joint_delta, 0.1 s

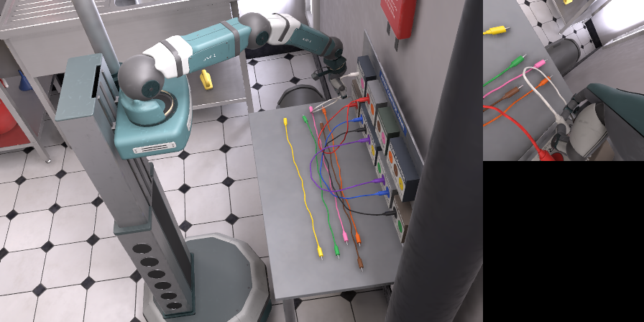R joints -29 89 44 31 -71, 656 300 107, 30 -48 -82, 0 86 -51, 2, tips 18 34 107, 20 57 108, 7 45 63. Torso joints 900. Camera 326 -975 1359, -4 64 -76, 99 -9 -13

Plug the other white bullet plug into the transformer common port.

R501501498489490498t501508496i501492496m500500501
